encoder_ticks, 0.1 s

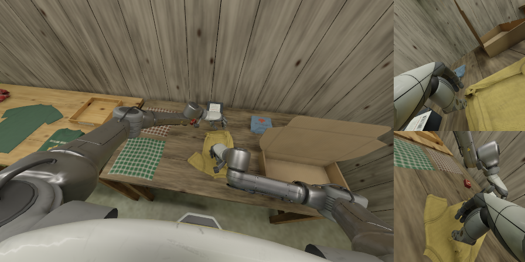R joints 29 37 -73 126 6 -74 59, 457 -41 86, 0 0 -100, 87 50 0, 28, tips 15 28 134, 25 73 135, 6 73 135, -12 74 131. L joints 59 26 -88 55 -19 27 80, 687 -53 84, 9 -35 -93, -21 91 -36, 28, tips 15 -29 134, 25 -73 135, 7 -73 136, -12 -73 131. Torso joints 841. Base. Head 9 52. Camera 131 11 733, 61 9 -79, 15 -99 0
2378,2470,1220,3479,2117,1205,2721,28,15,28,134,25,73,135,6,73,135,-12,74,131,2724,2347,1044,2677,1828,2359,2957,28,15,-29,134,25,-73,135,7,-73,136,-12,-73,131,841,0,0,2048,2146,2635

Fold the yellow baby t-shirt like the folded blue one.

2399,2462,1212,3471,2143,1224,2692,29,15,28,134,25,72,135,6,72,135,-12,73,131,2750,2365,1007,2694,1814,2363,2988,28,15,-29,134,25,-73,135,7,-73,136,-12,-73,131,841,0,0,2048,2146,2635
